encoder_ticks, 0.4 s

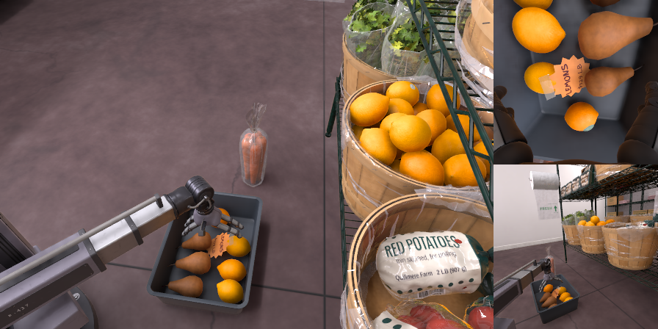R joints -83 95 95 -4 -86 -136, 157 681 121, 8 7 -99, -77 -62 -11, 126, tips 18 -100 127, 18 102 129, -18 101 129, -18 -103 129. Torso joints 36. Camera 702 302 1203, -48 48 -74, 71 71 0
1108,95,95,2000,1074,499,126,18,-100,127,18,102,129,-18,101,129,-18,-103,129,36

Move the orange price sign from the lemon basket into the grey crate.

1108,95,95,2000,1074,499,126,18,-101,127,18,102,129,-18,102,128,-18,-102,128,50
